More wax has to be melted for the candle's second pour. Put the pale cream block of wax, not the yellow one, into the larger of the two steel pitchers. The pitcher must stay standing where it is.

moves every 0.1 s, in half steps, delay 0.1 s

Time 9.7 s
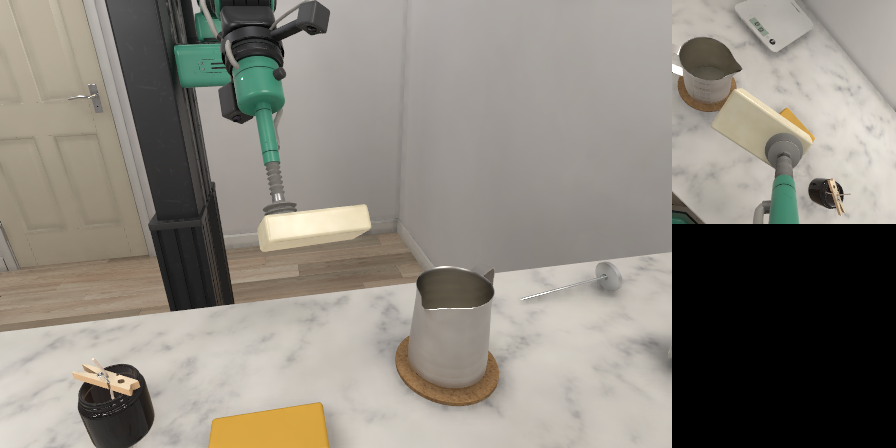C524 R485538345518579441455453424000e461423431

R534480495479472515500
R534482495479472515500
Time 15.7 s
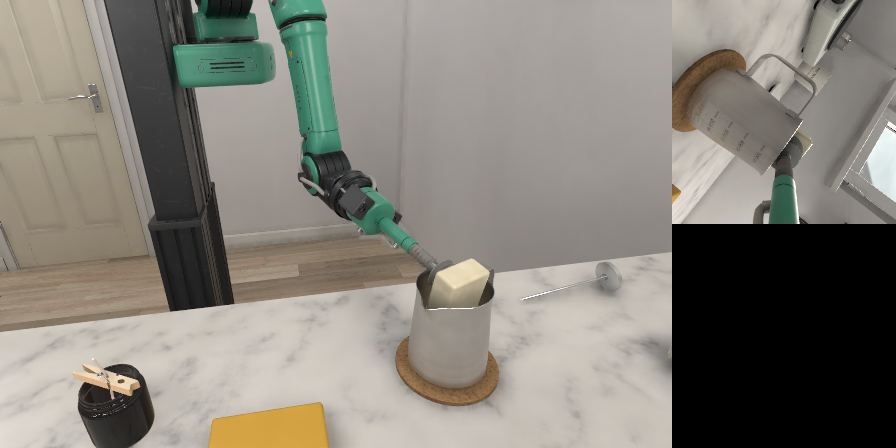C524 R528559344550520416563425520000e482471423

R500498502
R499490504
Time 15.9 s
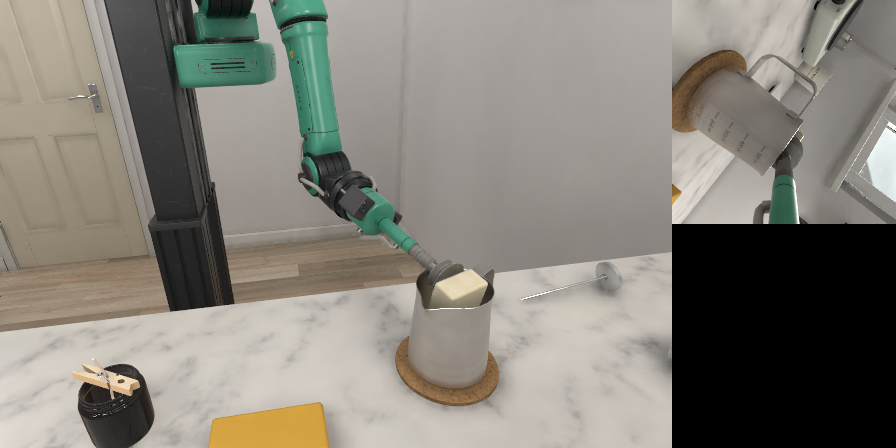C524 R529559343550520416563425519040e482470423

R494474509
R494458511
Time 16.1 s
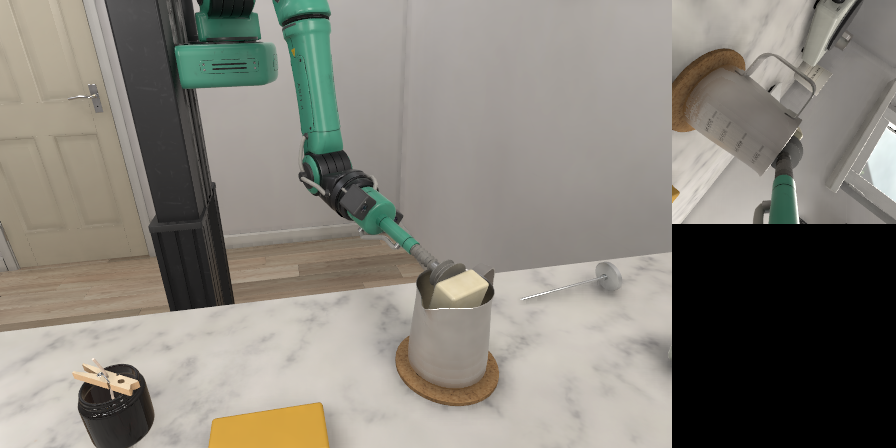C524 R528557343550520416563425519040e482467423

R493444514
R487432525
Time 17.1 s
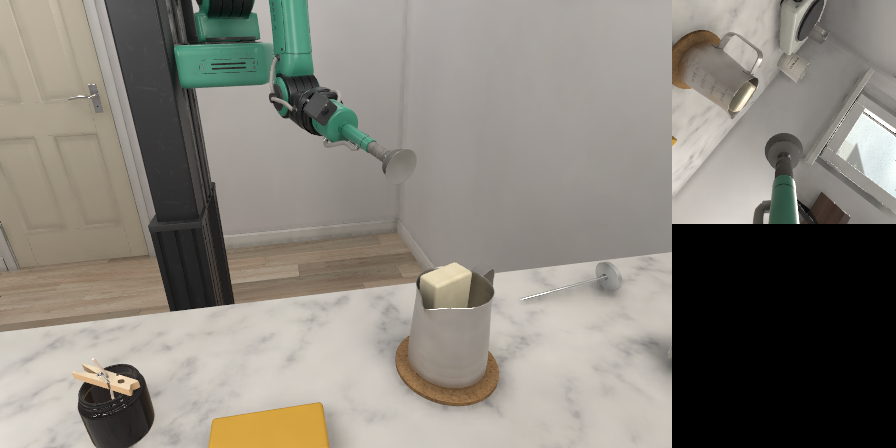C524 R517531363550520416563425519040e477439432

R499498504
hold
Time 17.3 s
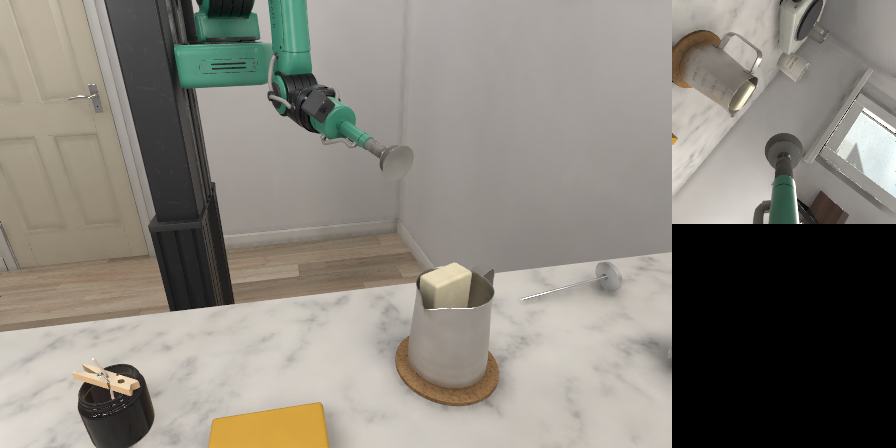C524 R517531363550520416563425519040e477439431

hold
R500498500
hold
R500496502
R499496504
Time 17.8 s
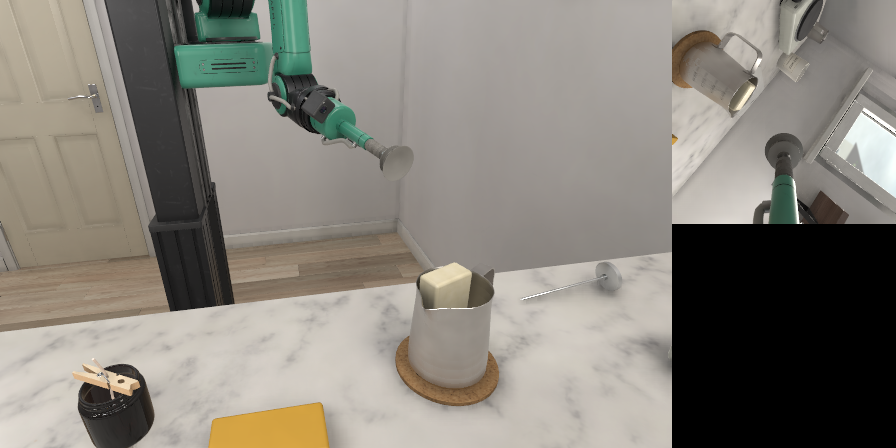C524 R517531363550520416563425520040e477439431

R498496502
hold
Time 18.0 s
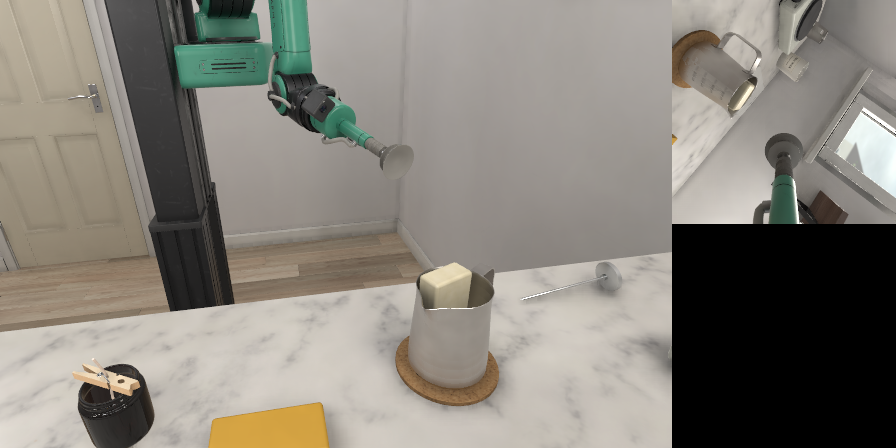C524 R516531364550520416563425519040e477439431

hold
hold
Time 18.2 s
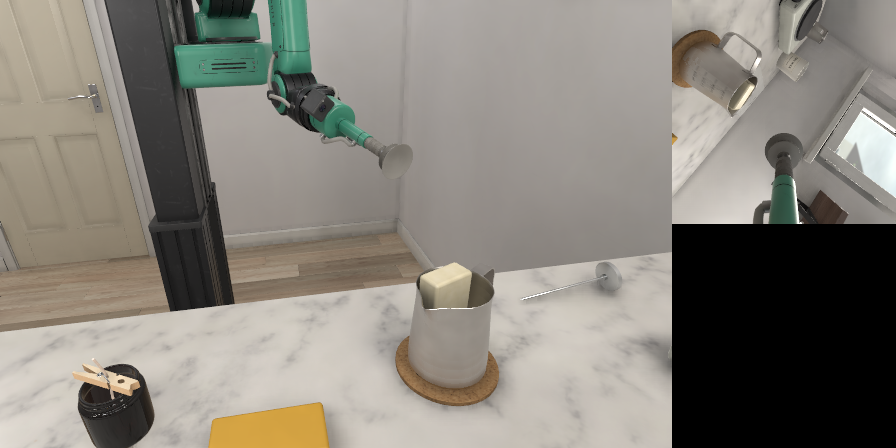C524 R516531363550520416563425520040e477438431

hold
hold
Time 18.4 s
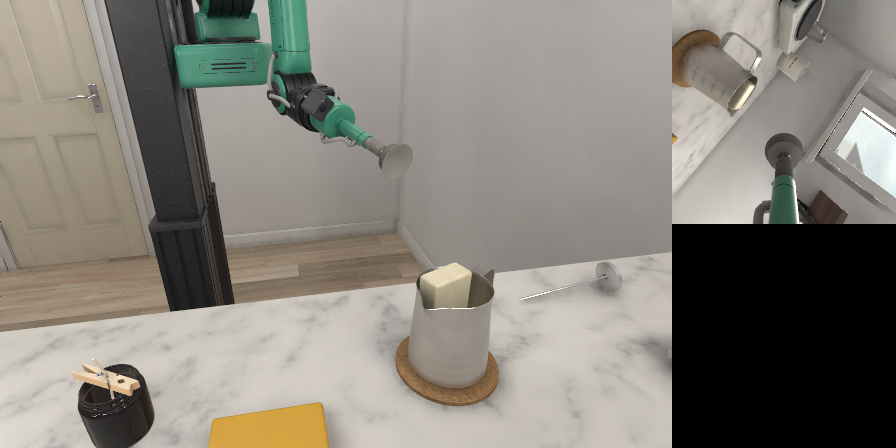C524 R516531363550520416563425520040e477438431

hold
hold
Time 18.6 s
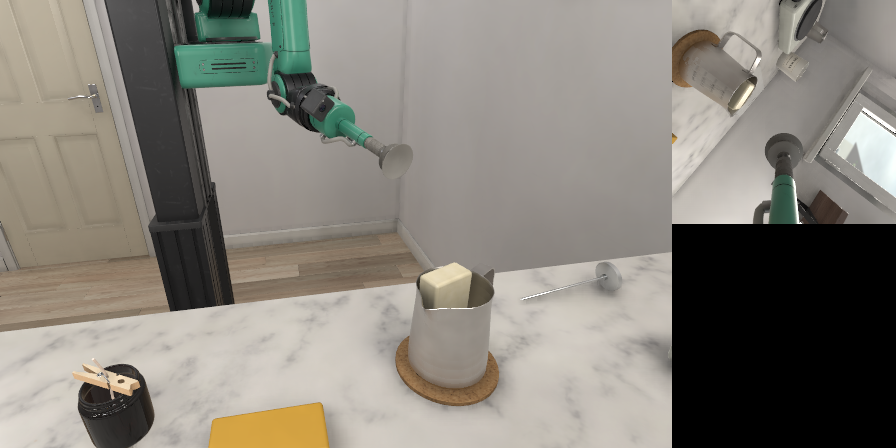C524 R516531363550520416563425520040e477438431

hold
hold
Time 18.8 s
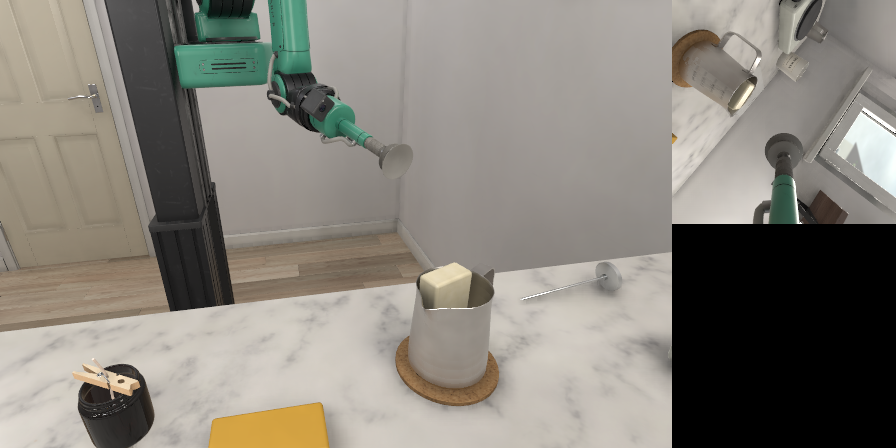C524 R516531363550520416563425520040e477438431

done
